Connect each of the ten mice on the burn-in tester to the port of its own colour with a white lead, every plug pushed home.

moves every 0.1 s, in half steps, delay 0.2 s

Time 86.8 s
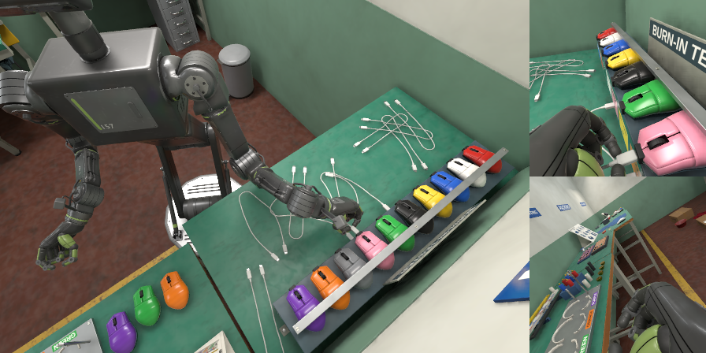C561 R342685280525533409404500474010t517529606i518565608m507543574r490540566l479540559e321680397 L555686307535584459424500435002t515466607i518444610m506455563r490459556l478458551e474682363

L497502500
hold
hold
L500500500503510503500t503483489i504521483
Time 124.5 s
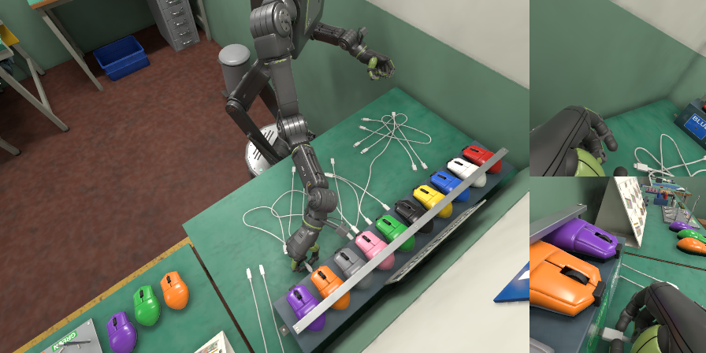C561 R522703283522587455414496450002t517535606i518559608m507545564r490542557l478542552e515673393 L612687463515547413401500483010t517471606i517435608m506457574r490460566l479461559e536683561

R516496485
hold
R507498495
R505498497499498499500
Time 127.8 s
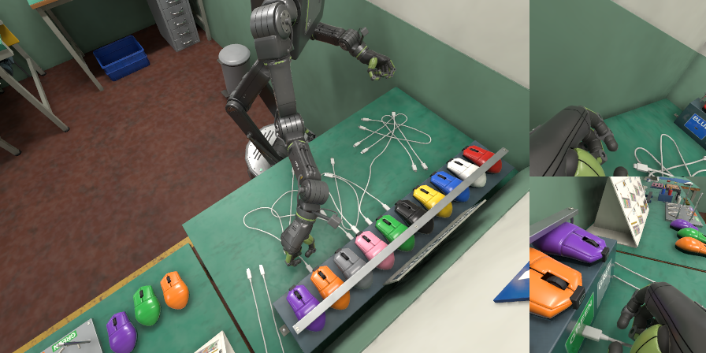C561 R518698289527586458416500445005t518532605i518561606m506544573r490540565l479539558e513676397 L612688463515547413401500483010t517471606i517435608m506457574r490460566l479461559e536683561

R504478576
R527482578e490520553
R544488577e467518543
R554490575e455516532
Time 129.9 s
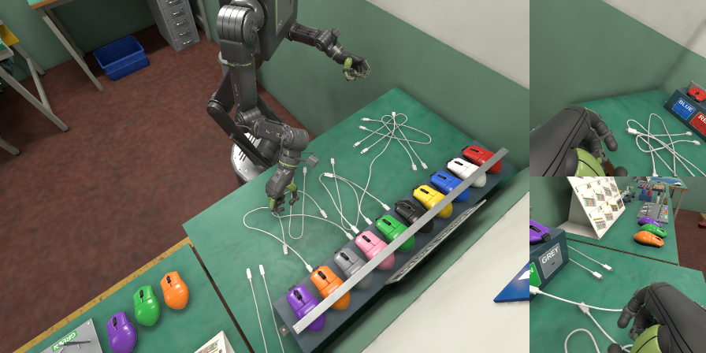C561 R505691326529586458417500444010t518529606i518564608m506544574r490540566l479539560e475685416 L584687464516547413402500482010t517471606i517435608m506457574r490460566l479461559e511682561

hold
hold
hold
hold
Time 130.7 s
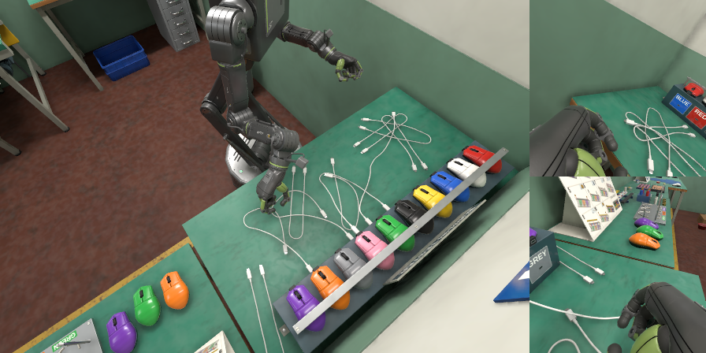C561 R501691326528586458417500444010t518529606i518564608m506544574r490540566l479539560e467685415 L579687463516547413402500482010t517471606i517435608m506457574r490460566l479461559e502683561

R506498503
R523498507500502500500e504498490
R546502512500504500500e509494481
R569504516500504500500e535494485
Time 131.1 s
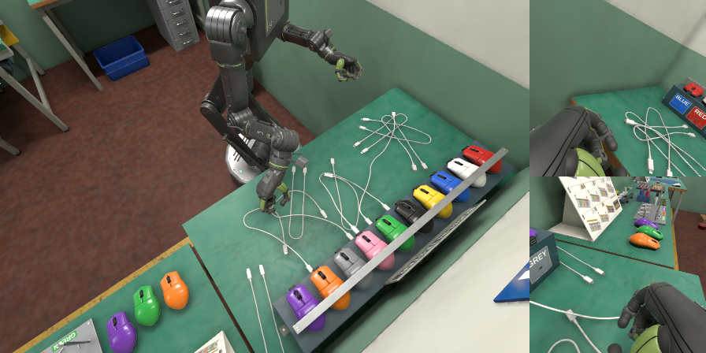C561 R501691326528586458417500444010t518529606i518564608m506544574r490540566l479539560e467685415 L579687463516547413402500482010t517471606i517435608m506457574r490460566l479461559e502683561

R587504519500506500500e560494492
R598506523500506500500
R599506524500506500500
R595510523500506500500
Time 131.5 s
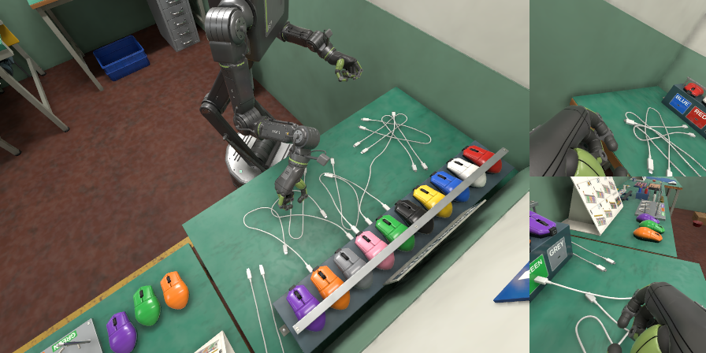C561 R515692329527586457415500447010t518529606i518564608m506544574r490540566l479539560e474684412 L579687463516547413402500481010t517471606i517435608m506457574r490460566l479461559e502683561

R583516521500506500500
R557532514500504500500
R530546508500502500500
R512546505
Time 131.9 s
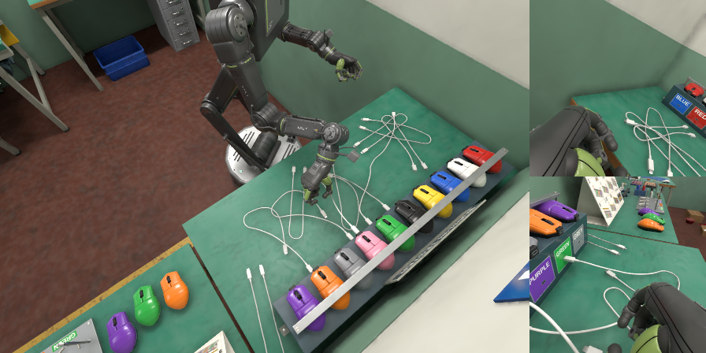C561 R537696334524586456413500451010t518529606i518564608m506544574r490540566l479539560e490681413 L580688463516547413402500481010t517471606i517435608m506457574r490460566l479461559e502683561

R500532503
R496516502
hold
R499500501
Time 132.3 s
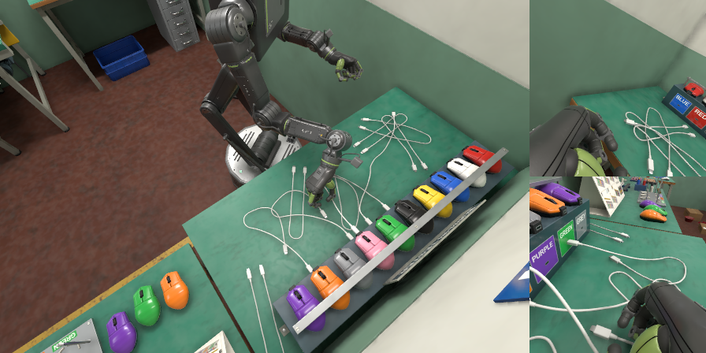C561 R540704334524586456412499452010t518529606i518564608m506544574r490540566l479539560e492681415 L580688463516547413402500482010t517471606i517435608m506457574r490460566l479461559e502683561

hold
hold
R498508490t500498500i500502500e495498485
R496518478e488496471
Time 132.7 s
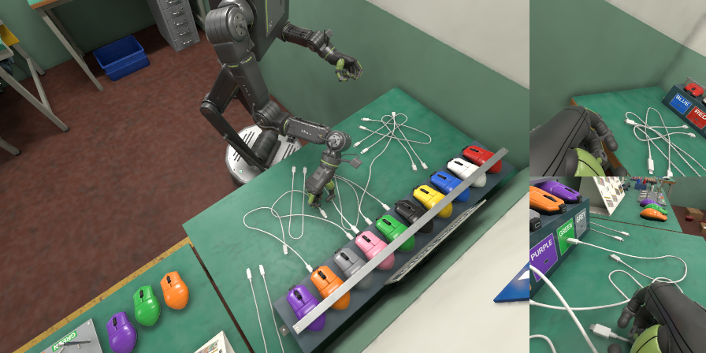C561 R540705334524586456412500452010t518529606i518564608m506544574r490540566l479539560e492681416 L580688463516547413402500482010t517471606i517435608m506457574r490460566l479461559e502683561

R496520475e484494467
R496520480501500499500e484494470
R498522490e486496477
R499520499e488500486
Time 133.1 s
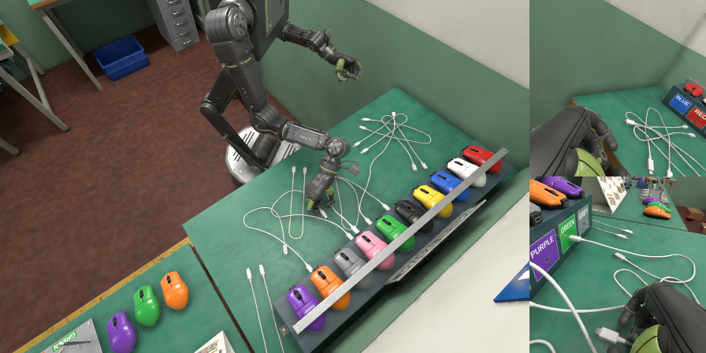C561 R539709330524587456412500452013t518527606i518566608m506544574r490540566l479539560e490680411 L580687463516547413402500482010t517471606i517435608m506457574r490460566l479461559e502682561

R497510503
R497504503t499500500
hold
Rt499505500i500496500
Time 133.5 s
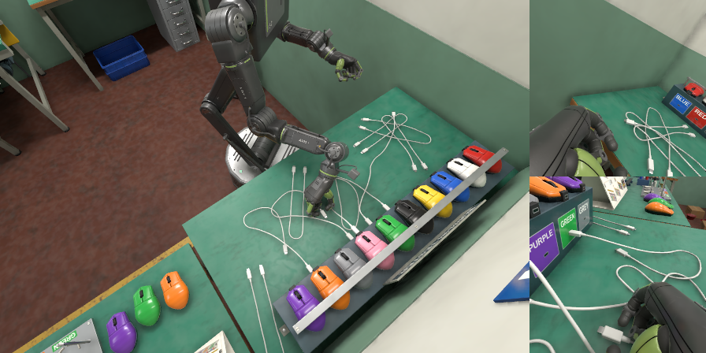C561 R539712329524586456412500452013t518527606i518566607m506544574r490540566l479539560e488680407 L580688464516547413402500482010t517471606i517435608m506457574r490460566l479461559e502683561

hold
Ri500496500
Rt499503500i500496501
Ri500496501
Rt499498500i501496501
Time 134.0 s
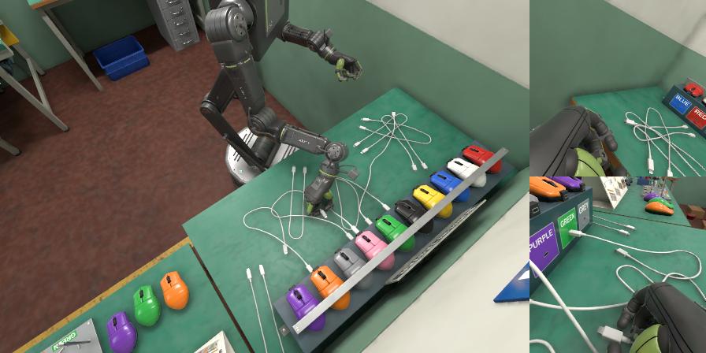C561 R539712329524586456412500452008t519531606i518563607m506544574r490540566l479539560e488680407 L580687464516547413402500482010t517471606i517435608m506457574r490460566l479461559e502683561

Ri501495500
Rt499497500i500495500
Ri500495500
Rt499499500i499500500
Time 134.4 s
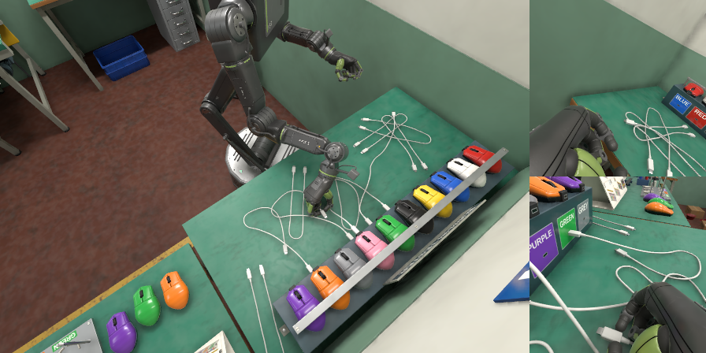C561 R539712329524586456412500452005t518531606i519558608m506544574r490540566l479539560e488680407 L579687464516547413402500482010t517471606i517435608m506457574r490460566l479461559e502683561

Rt500506499i501496498m500500499r500500499l500500499
Rt501511496i502492495m500500497r500500497l500500497
Rt501515494i503488493l501500497
Ri502487492m500500497r500500497
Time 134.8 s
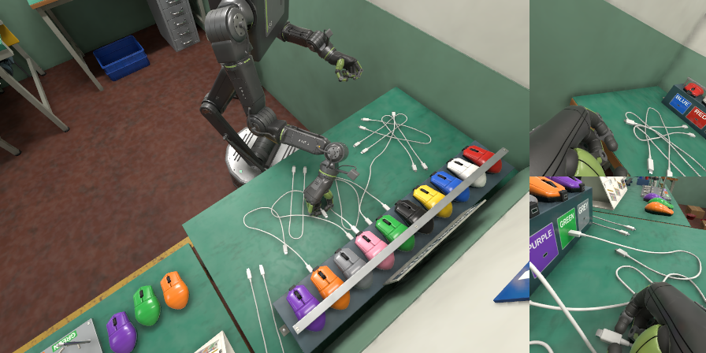C561 R539712329524586456412500452005t518530606i519556607m506544574r490540566l479539560e488680407 L579687463516547413402500482010t517471606i517435608m506457574r490460566l479461559e502683561

Rt500514493m500500497r500500497l501501498
Ri503486492m500500497l501501498
Rm500500497r500500497l500500498
Rt500514492m500500497r500500497l500500498
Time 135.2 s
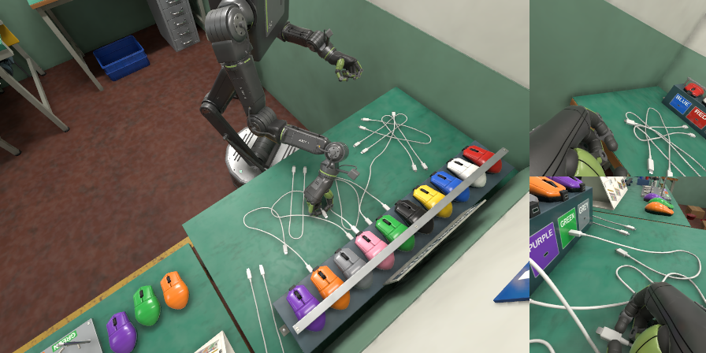C561 R539712329524586456412500452002t519533607i519556608m507544570r490540562l479540556e488680407 L580687464516547413402500482010t517471606i517435608m506457574r490460566l479461559e502683561

hold
R499498501i503485491m500500497r500501497l500501498
R499486501
R493468499m500500497l500501498
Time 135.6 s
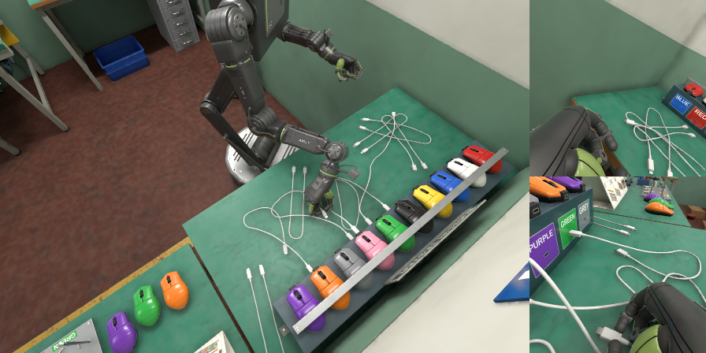C561 R539712329524586456412500452002t519533607i519556608m507544567r490540559l479540554e488680407 L580687464516547413402500482010t517471606i517435608m506457574r490460566l479461559e502683561

R483450492500498500500t500511494i502488493m500501498r499501499
R464444484499496499500t499507497i501491496m500501498
R443446471499494499500r499501499l500501499
R433452461499494499500r500502499
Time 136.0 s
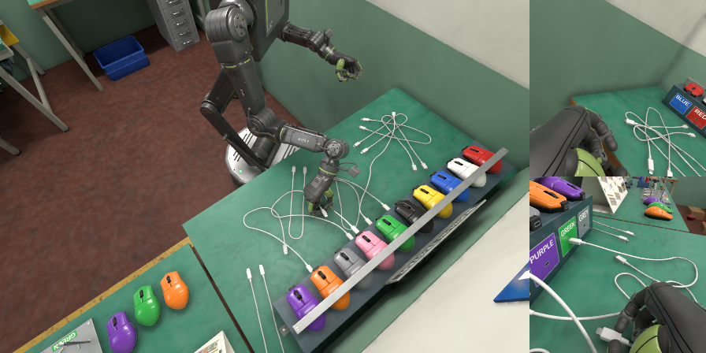C561 R538708329524587457412500452002t519533607i519556609m507544564r490541557l478541552e487680406 L580688463516547413402500482010t517471606i517435608m506457574r490460566l479461559e502683561

R432452450497494500500t501507496e449494467
R440452441497494500500e455486460
R448452429499492499500e468480455
R459458426499492499500e479476454
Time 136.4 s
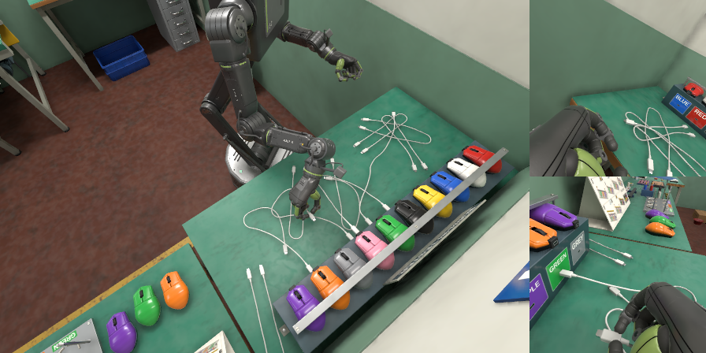C561 R524696320527586457415500447002t517533607i518556609m507545562r490543556l478542551e477680401 L579687463516547413402500482010t517471606i517435608m506457574r490460566l479461559e502683561

R469462421499494499500e489472452
R483472426499496499500e500470455
R499484435497498500500i502490494
R511496448497498500500t500509495i502489493
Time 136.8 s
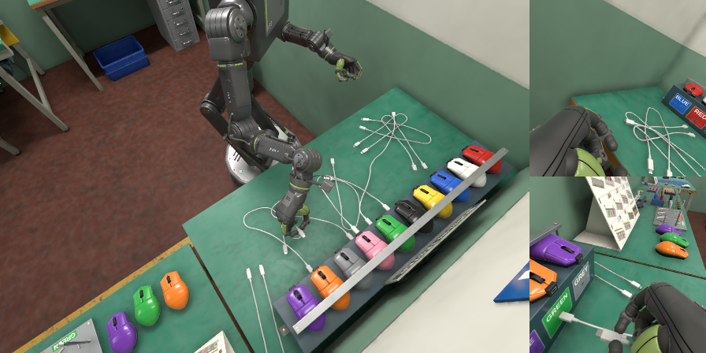C561 R515687303530585458418500443002t518533607i518556609m507545562r490543556l478542551e472674391 L579687463516547413402500482010t517471606i517435608m506457574r490460566l479461559e502682561

R517504467t501510494i503488492
R513506482499500499500t501512493i503487491
R507500495t501511494i503488492
Rt500507496i502491495
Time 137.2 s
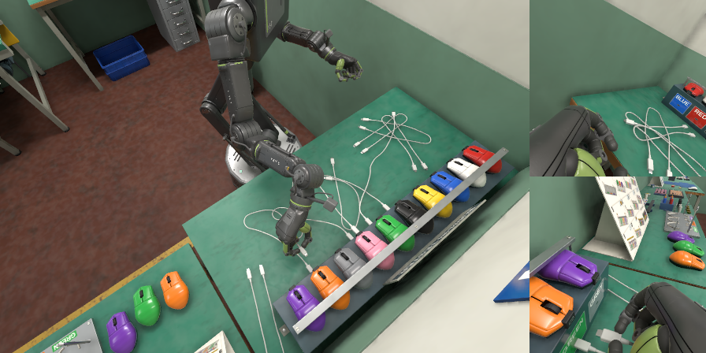C561 R516686291531585457419500441002t518533607i518556609m507545562r490543556l478542551e475669384 L580688463516547413402500482010t517471606i517435608m506457574r490460566l479461559e502682561

hold
hold
R499498501
hold
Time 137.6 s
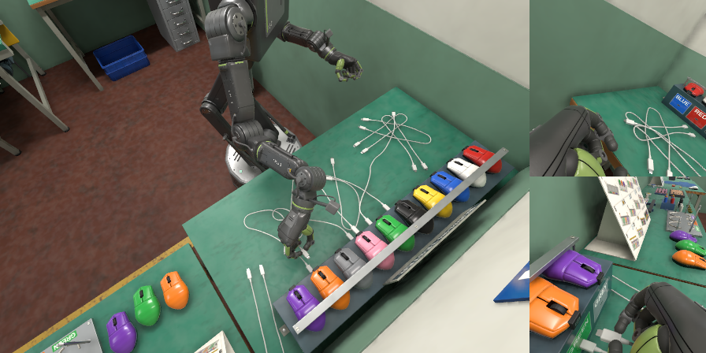C561 R517686290531585457419500442002t518533607i519556609m507545562r490543556l478542551e476668384 L580688463516547413402500482010t517471606i517435608m506457574r490460566l479461559e502682561

hold
R507494490496506502500
R512494478493510505500
R514494475496508504500
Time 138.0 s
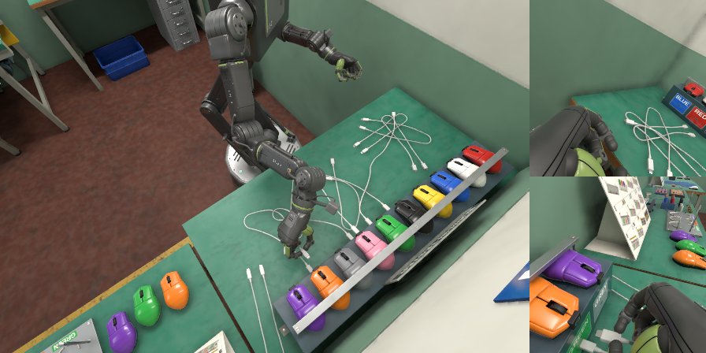C561 R517686290531585457419500442002t518533607i519556609m507545562r490543556l478542551e476668384 L580688463516547413402500482010t517471606i517435608m506457574r490460566l479461559e502682561

R513496482
R509496490
R504496496
R503496494
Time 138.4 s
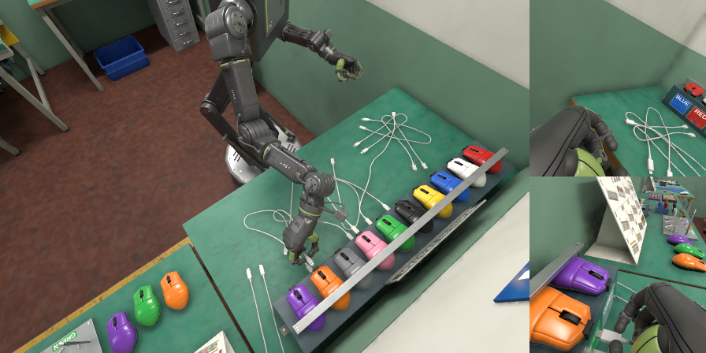C561 R520686285527584453416497446002t517533607i519556609m507545562r490543556l478542551e482665381 L580688463516547413402500482010t517471606i517435608m506457574r490460566l479461559e502682561

R504496496
hold
R504498498t502508495i502489493
Rt502510495i502487492
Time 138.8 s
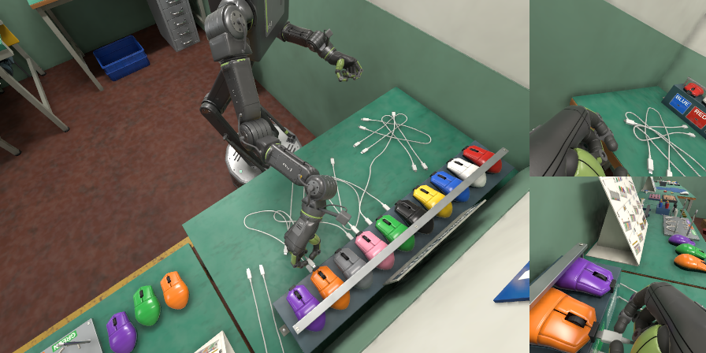C561 R521686284527584453416497446002t516533607i519557609m507545562r490543556l478542551e484663380 L579687463516547413402500482010t517471606i517435608m506457574r490460566l479461559e502682561

Rt502511494i502486491
Rt503512494i502485490
R503498500t503514493i501484489
R501498501500502500500t504516491i503482487m500500501
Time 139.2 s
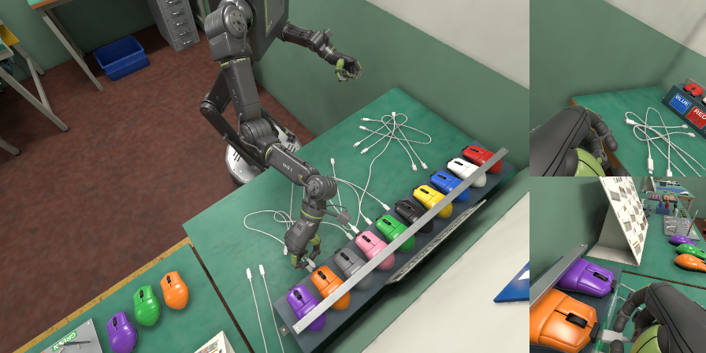C561 R521686283527584453416497446002t516534606i520556609m507545562r490543556l478542551e484663380 L579687463516547413402500482010t517471606i517435608m506457574r490460566l479461559e502683561

R503498503500510500500t505525483i506475479r500500501l500499501
R506498503501518501500t506529479i507472475
R510496498501522501500i507471474
R512496495500520500500r500500499
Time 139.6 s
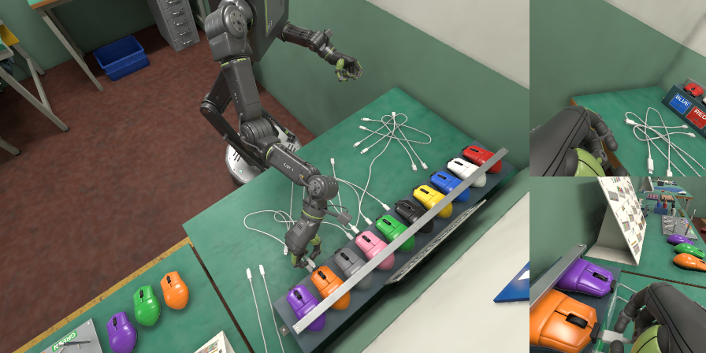C561 R521686283525584452414497449002t516534607i519557609m507545563r490543556l478542551e485663380 L579687463516547413402500482010t517471606i517435608m506457574r490460566l479461559e502683561

R514496491499516501500i508470473
R515496486499514501500
R514496488499508499500
R509494490499504499500
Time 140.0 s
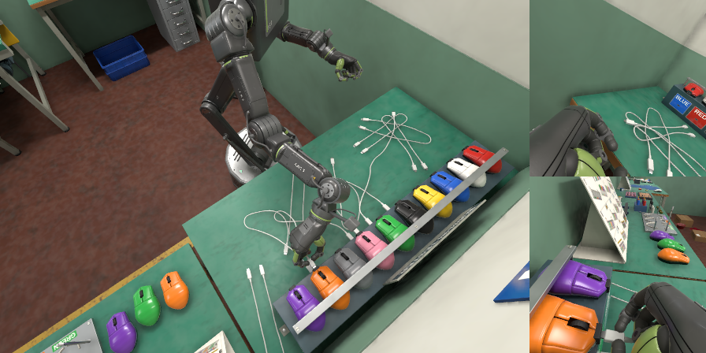C561 R522686283518585450408496461001t515535606i518558610m507545563r490543556l478541551e492658378 L579687464516547413402500482010t517471606i517435608m506457574r490460566l479461559e502683561

R504494493499500499500t508525482i509469472m500500499l501501499
R501494499
R500494500500498500500
hold
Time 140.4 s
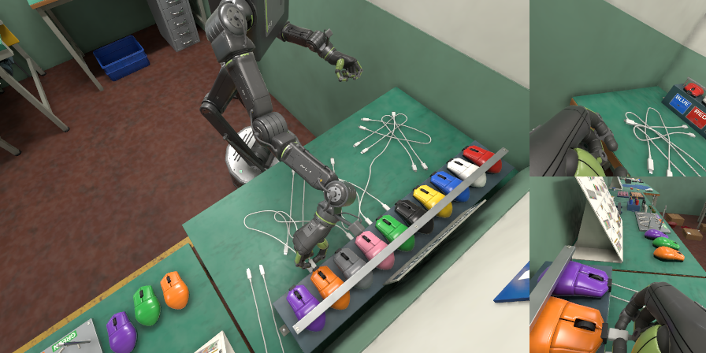C561 R523686282515585449406496466000t515537605i518559610m507545563r490543556l478541551e495655377 L579687463516547413402500482010t517471606i517435608m506457574r490460566l479461559e502683561

hold
R499496501499500499500
R497498503t506520488i506474480
Rt502507497i502490495
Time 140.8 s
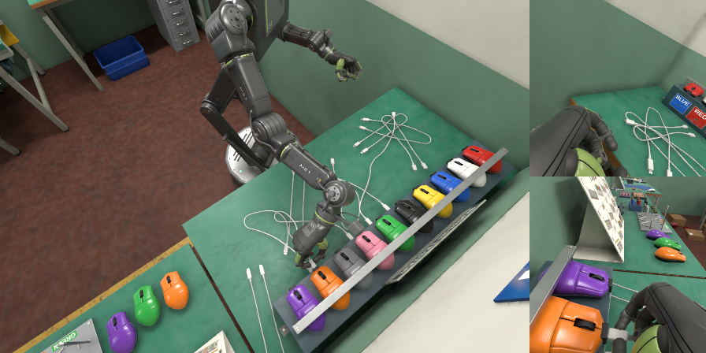C561 R523686282516585449406496465000t515537605i518559610m507545562r490543556l478542551e495655377 L580687463516547413402500482010t517471606i517435608m506457574r490460566l479461559e502683561

Rt500499500i500501500
R500498503t499497500i499504500
Rt500495501i499506500
Rt501490501i499510498m500499505r500498504l500498504
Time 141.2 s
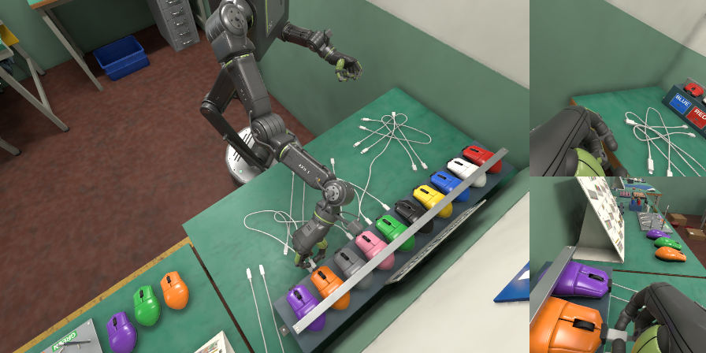C561 R523686282516584449406496465001t515535606i518558610m507545562r490543556l478542551e494656378 L580687463516547413402500482010t517471606i517435608m506457574r490460566l479461559e502683561

Rt502493501i499507498m500498507r500499503l500499503
Rt502497500i500503498m500499508r500498507l501498506
R497496503500498500500i500499499m500500506r500499504l500499502
R493500507501488499500m500500505l501498503
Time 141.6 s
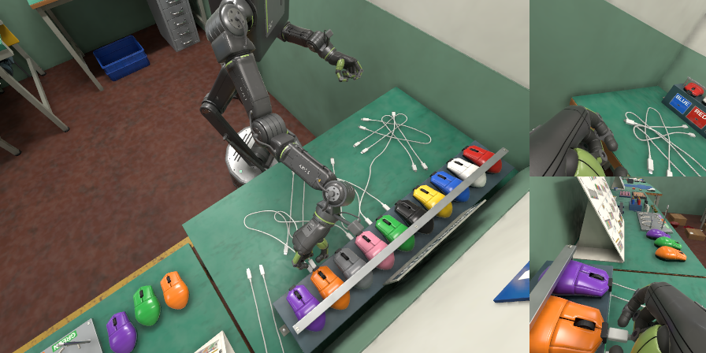C561 R523686282516584449406496465014t516527606i517568608m507544566r490541558l478541553e494656378 L580688463516547413402500482010t517471606i517435608m506457574r490460566l479461559e502683561

R486502512501476496500r500500502l501499503
R484500515503470494500l501500504
R487498515501472496500r500500502l500500502
R492498512501484499500r500500502l500500501
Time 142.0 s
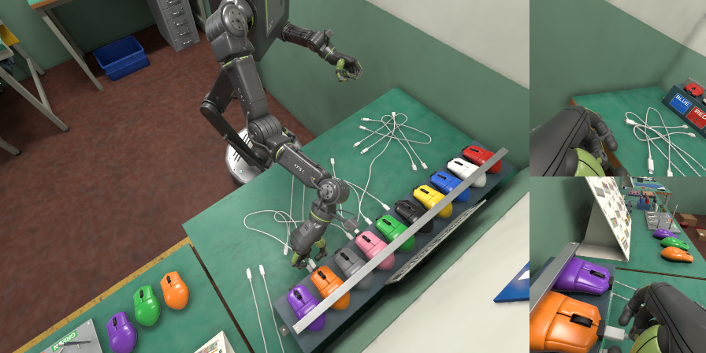C561 R523687283520585451409497459013t517527606i517567608m507543573r490540562l479539556e489660379 L580688463516547413402500482010t517471606i517435608m506457574r490460566l479461559e502682561

R497498506500494500500
Rr500500502
hold
Rt501505500i501495500
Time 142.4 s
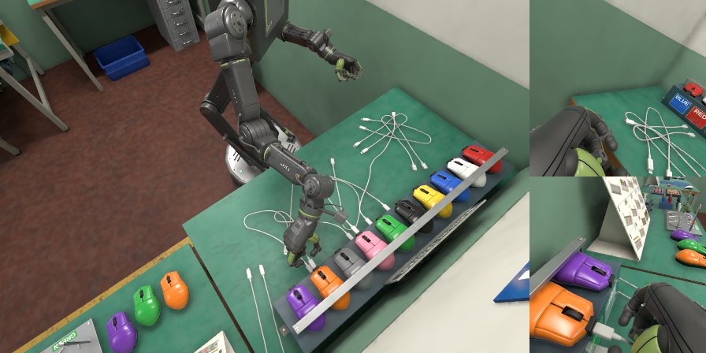C561 R521687285529585456417500445013t517527606i517567608m507543574r490540565l479539559e483665381 L579687463516547413402500482010t517471606i517435608m506457574r490460566l479461559e502682561

R500496503
R502496504
Rt500502500i500495500
Ri500495500
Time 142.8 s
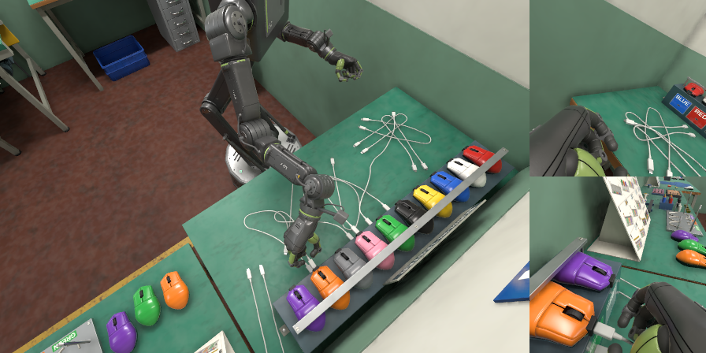C561 R521687285529585455417500445008t518531606i518563608m507543574r490540566l479539559e483665381 L580688463516547413402500482010t517471606i517435608m506457574r490460566l479461559e502682561

Rt500501500
Rt500502500i501495500
Rt500503500i501495500
Rt500504500i500501500
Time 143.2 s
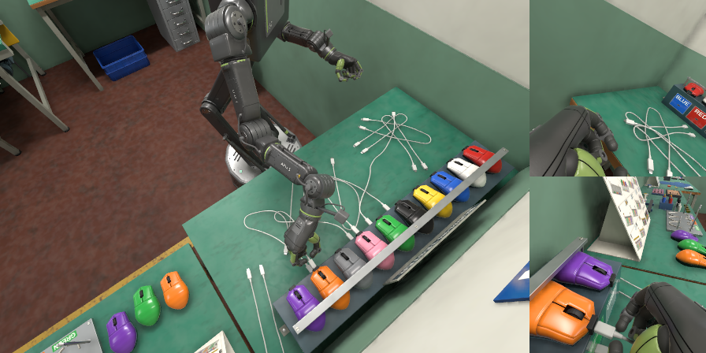C561 R521687285529585455417500445003t518533606i518558608m507543574r490540566l479539559e483665381 L580688463516547413402500482010t517471606i517435608m506457574r490460566l479461559e502682561

Ri500502500
Rt500501498i500496498
Rt501507495i502489494m500500498r500500497l500501498
Rt501510494i502486493m500500497l501500497
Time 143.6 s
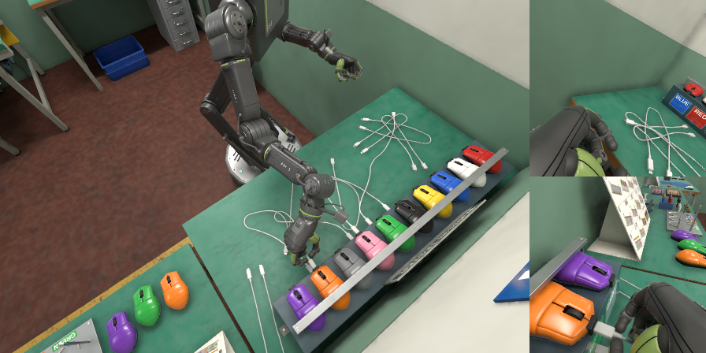C561 R521687285529585455417500445000t518535607i519557608m507543574r490540566l479539559e483665381 L579687463516547413402500482010t517471606i517435608m506457574r490460566l479461559e502683561

Rm500500497
Rt501513493i502487493m500500497r500500497l501500497
R503494497t501513493i501488493m500500497
R501494496t501514492i501486492m500500497r500500497l500500498
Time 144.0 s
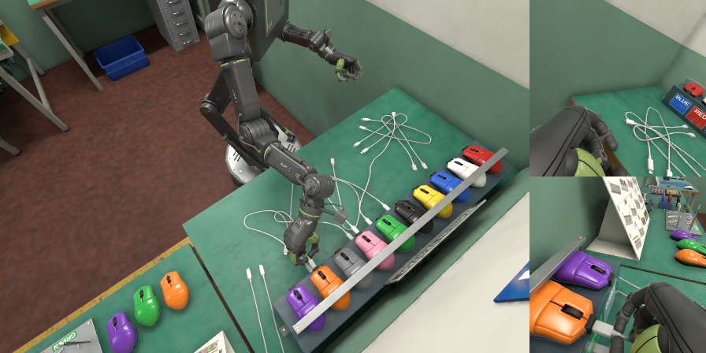C561 R520687286529585456416500445000t519538605i521552606m507543571r490540564l479539557e483665381 L579687463516547413402500482010t517471606i517435608m506457574r490460566l479461559e502683561

R504494496500500500500m500500497r500500497l500500498
R508494491500502500500t502514492i503486491m500500497l500500498
R512494489499504499500m500500497r499500497l500501498
R515494486m500500497r499501498
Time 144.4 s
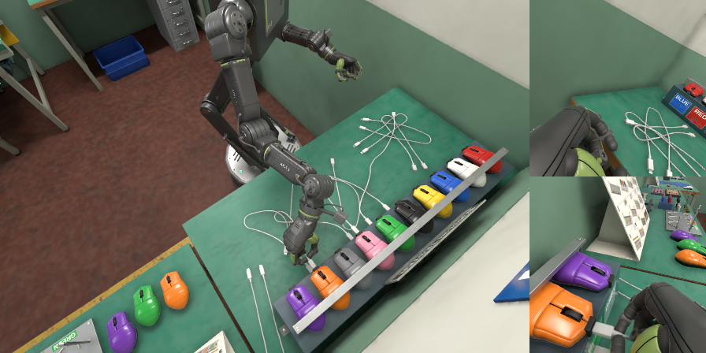C561 R520687285529585456416500445000t518539604i519552607m507543568r491540560l479539554e483665381 L579687463516547413402500482010t517471606i517435608m506457574r490460566l479461559e502683561

R515494486
R515494486500500500500m500501498r500501499l500501499
R511494491500496500500
R505494497499492499500
